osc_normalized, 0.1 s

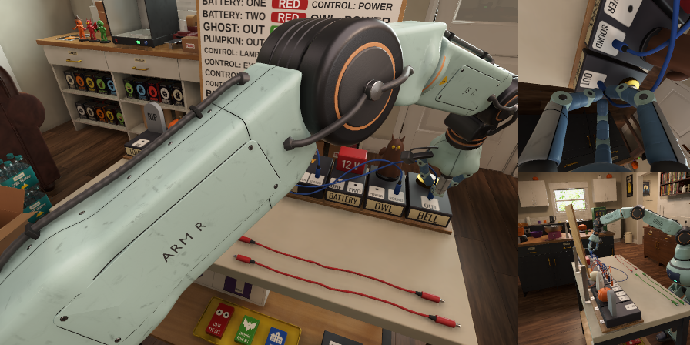R 589 -400 99, 35 -2 -94, 93 -13 35, 9, tips 0 -10 143, 13 5 144, -13 5 144. Base. Camera -41 -224 491, 77 30 -56, 36 -93 0

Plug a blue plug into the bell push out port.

[0.015, -0.001, 0.007, 0.002, 0.061, 0.001, 0.73, 0.000, -0.008, 0.004, 0.004, 0.008, 0.006, 0.000, 0.000, 0.000, 0.000, 0.000, 0.000]
